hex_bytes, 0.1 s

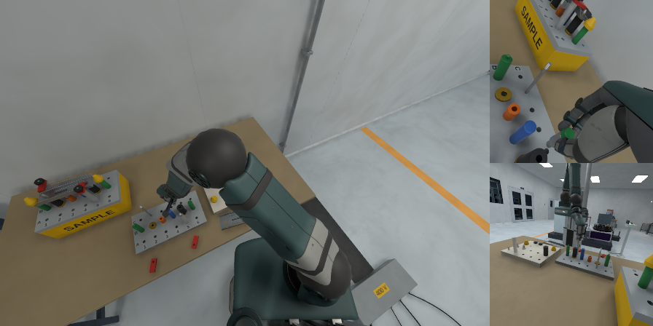R -322 735 331, 1 100 0, -86 1 52, 7, tips 16 36 124, 24 58 125, 6 57 125. Base. Head 0 54. Camera 898, 0 81 59, 100 0 0

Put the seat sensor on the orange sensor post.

8E489383F7F480B7A2FFF800800800800800800800800800800800800800800
